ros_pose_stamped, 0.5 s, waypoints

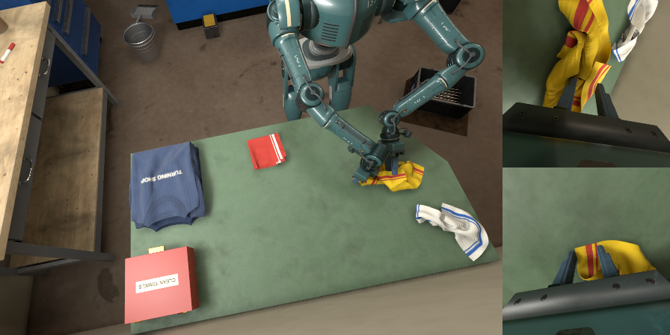R 566 -1 814, 0 0 -100, -67 74 0, 39. L 577 120 842, 79 -1 -61, 61 0 79, 34. Base. Camera 870 -426 1843, -39 0 -92, 18 98 -8
right_pose: {position: {x: 0.5659, y: -0.0011, z: 0.8135}, orientation: {x: -0.359, y: 0.933, z: 0.001, w: 0.002}}
right_gripper: {position: 0.0385}
left_pose: {position: {x: 0.5766, y: 0.1203, z: 0.8420}, orientation: {x: 0.636, y: 0.634, z: 0.309, w: 0.315}}
left_gripper: {position: 0.0338}
base: {forward: 0.0000, left: 0.0000, turn_left: 0.000}

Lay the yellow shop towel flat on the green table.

right_pose: {position: {x: 0.5654, y: -0.0015, z: 0.8115}, orientation: {x: -0.359, y: 0.933, z: 0.000, w: 0.001}}
right_gripper: {position: 0.0386}
left_pose: {position: {x: 0.5991, y: 0.1197, z: 0.8511}, orientation: {x: 0.636, y: 0.634, z: 0.308, w: 0.315}}
left_gripper: {position: 0.0218}
base: {forward: 0.0000, left: 0.0002, turn_left: 0.000}
